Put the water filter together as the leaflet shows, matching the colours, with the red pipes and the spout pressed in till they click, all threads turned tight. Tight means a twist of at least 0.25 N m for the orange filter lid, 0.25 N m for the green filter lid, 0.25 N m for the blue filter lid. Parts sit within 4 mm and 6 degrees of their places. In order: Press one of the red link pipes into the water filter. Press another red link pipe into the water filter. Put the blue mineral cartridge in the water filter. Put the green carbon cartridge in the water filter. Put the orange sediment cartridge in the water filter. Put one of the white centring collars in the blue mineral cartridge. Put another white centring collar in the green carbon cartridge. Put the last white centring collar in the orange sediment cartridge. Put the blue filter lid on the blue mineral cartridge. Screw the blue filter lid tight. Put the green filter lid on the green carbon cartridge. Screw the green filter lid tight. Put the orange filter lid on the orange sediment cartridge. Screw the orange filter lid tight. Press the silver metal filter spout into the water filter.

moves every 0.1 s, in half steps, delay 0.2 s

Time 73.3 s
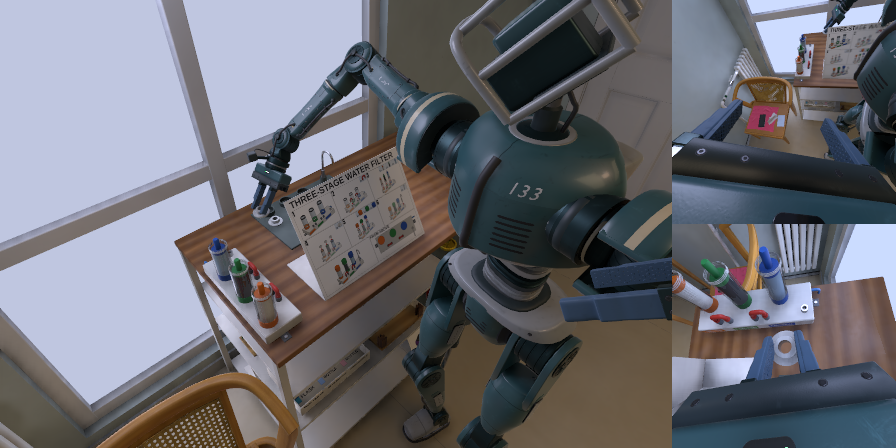C541 R436678478459577451424501565029e517586512 L558582315431560540569538562110e651598282

R436474427498478501500
R445480442499484503500
R460486459501490502500
R479490478
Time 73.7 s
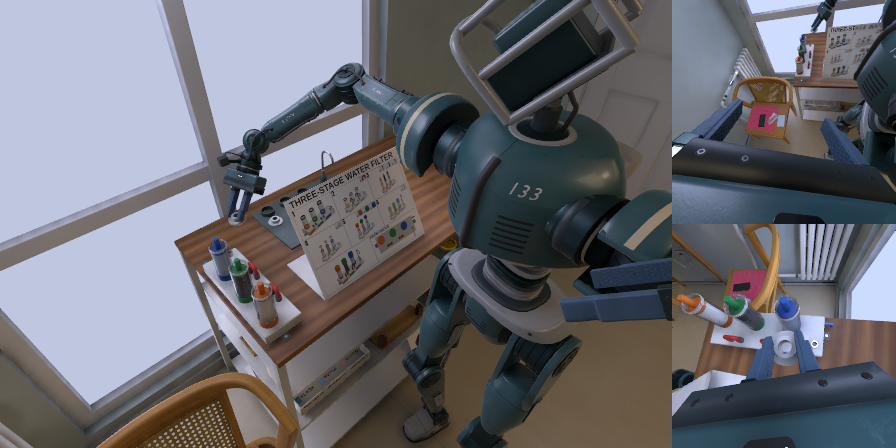C541 R422672462468576444415502552029e509598510 L558582315431560540569538562110e651598282

R492496491
hold
hold
R489500486
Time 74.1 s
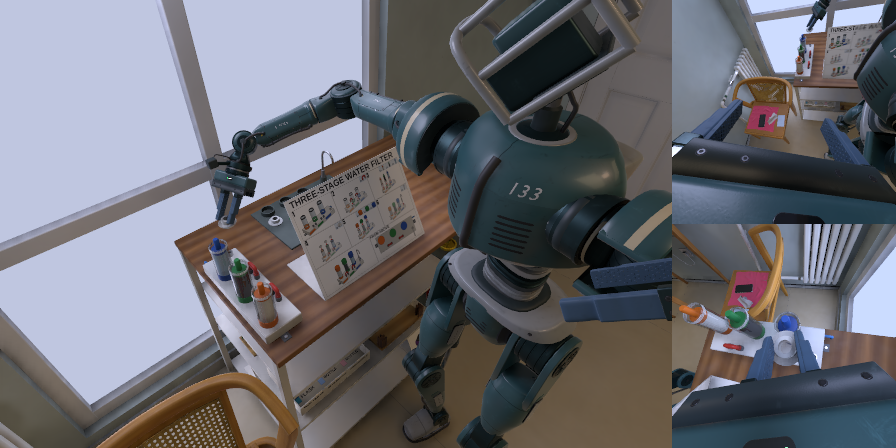C541 R418670458469576443413501549029e506608508 L558582315431560540569538562110e651598282

R478500469
R471502461
R471502461
R477504467499500503500
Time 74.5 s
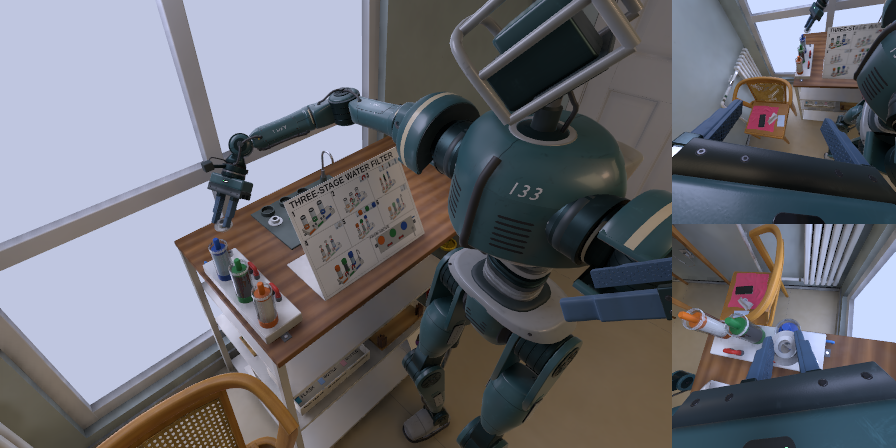C541 R415670454469576443413501549029e504612506 L558582315431560540569538562110e651598282

R483506477
R491512489
R498520497
R500528500
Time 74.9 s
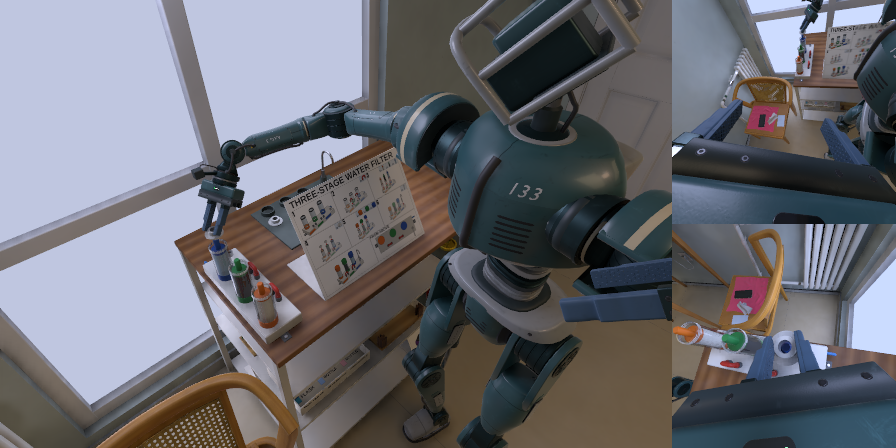C541 R411671448468576443413500549029e500620502 L558582315431560540569538562110e651598282

R500530500
R500526500
R500522500
R500518500
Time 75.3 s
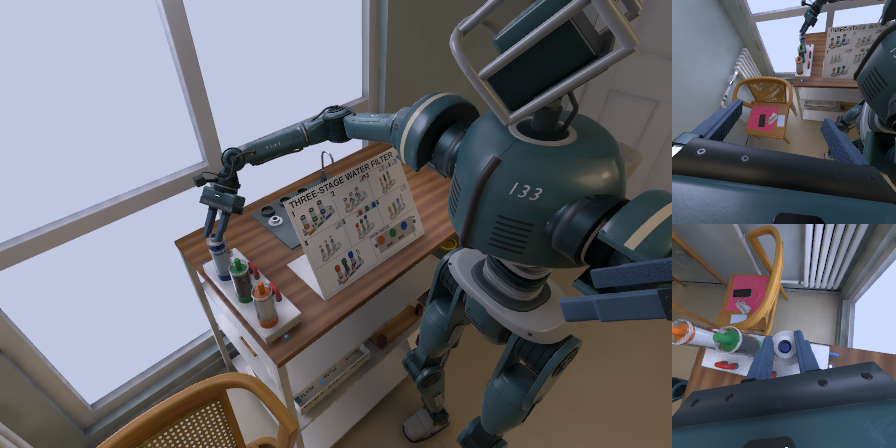C541 R411677448468576443413500549029e500622500 L558582315431560540569538562110e651598282

R500514500
hold
hold
hold
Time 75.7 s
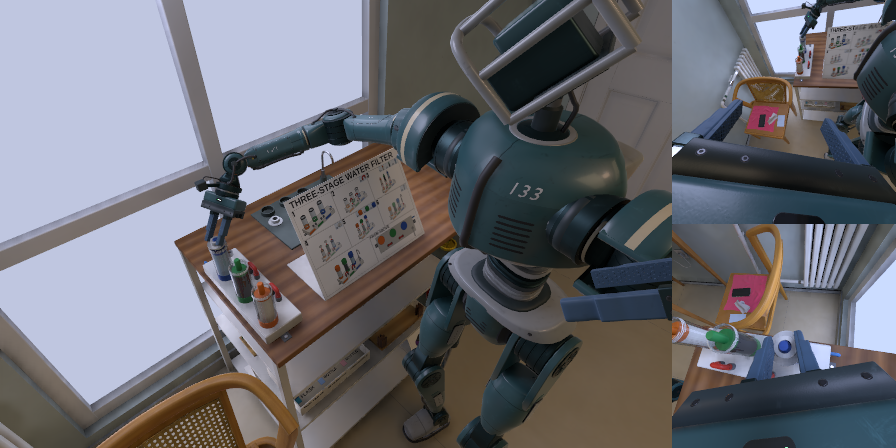C541 R411680448468576443413500549029e500624500 L558582315431560540569538562110e651598282

R500500500
R500500500500500500517
hold
hold
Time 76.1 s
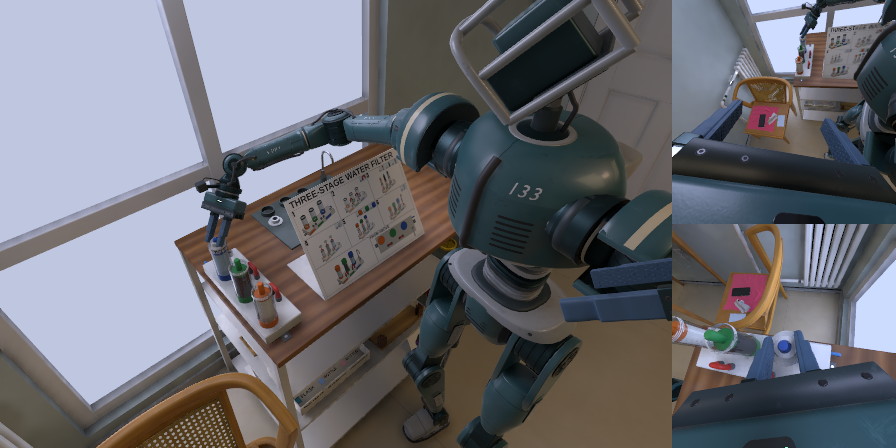C541 R411680448468576443413500549029e500624499 L558582315431560540569538562110e651598282

hold
R500498500
R501492502
R503482505
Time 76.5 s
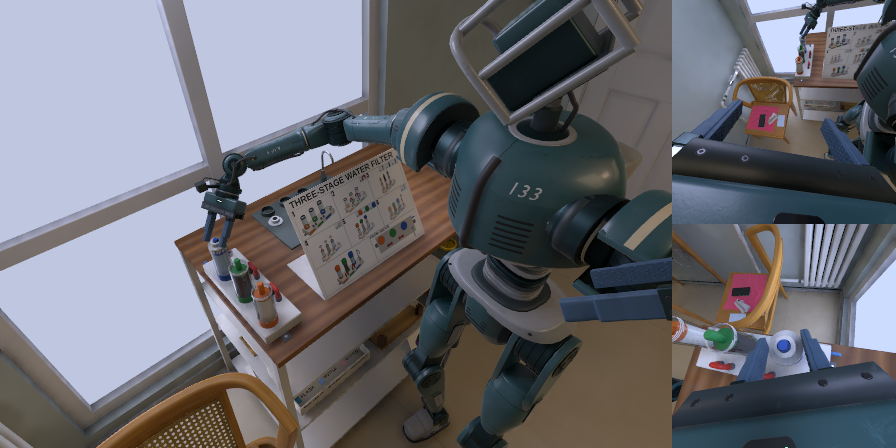C541 R411681448468576443413500549046e500624499 L558582315431560540569538562110e651598282

R505472508
R510468515
R532480532
R556496552
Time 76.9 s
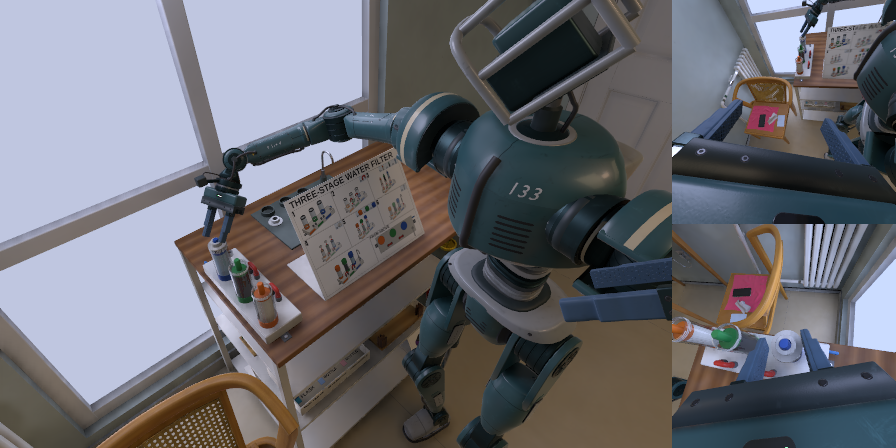C541 R412676449468576443413500549046e500622501 L558582315431560540569538562110e651598282

R572506563
R580512568499498498500
R579518571499500498500
R579520573500504500500
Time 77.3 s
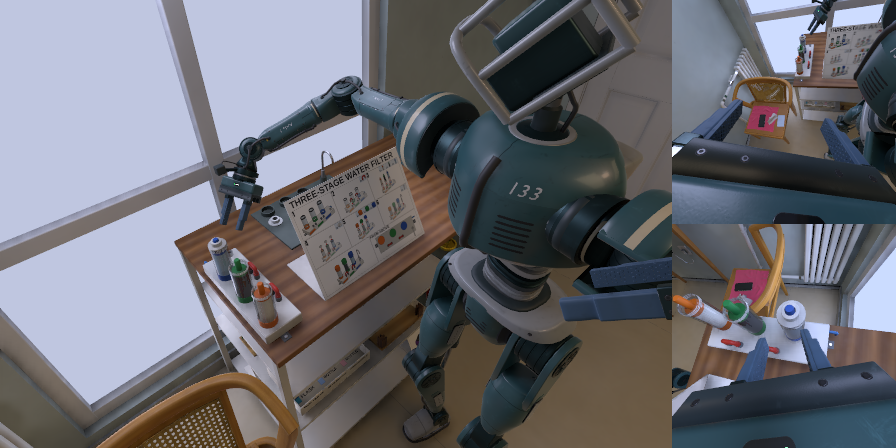C541 R424675460468576443413500549046e507606509 L558582315431560540569538562110e651598282

R577522574498512501500
R578526576500520500500
R577530574499526498500
R577532574499528498500
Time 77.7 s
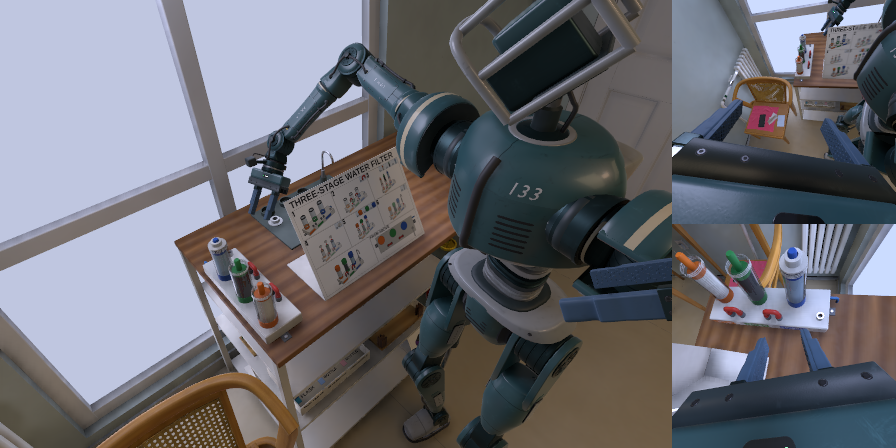C541 R440680476465576445416500554046e513586510 L558582315431560540569538562110e651598282

R575536571500528500500
R575540571502528499500
R573544572501528497500
R572548570501528497500
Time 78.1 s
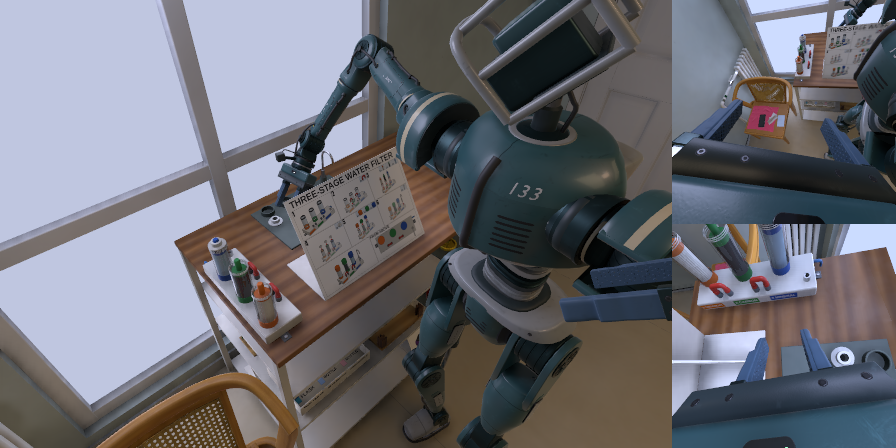C541 R456686491455576453428500570046e523582514 L558582315431560540569538562110e651598282

R568556568502528499500
R560558559502524499500
R547552546500518500500
R532542529500510500500
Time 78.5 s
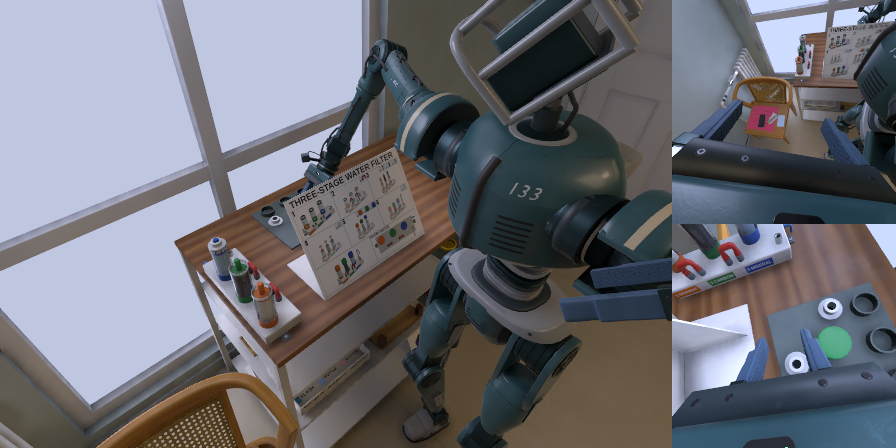C541 R471697505447576463444500583046e533586518 L558582315431560540569538562110e651598282

R516526514
hold
hold
hold
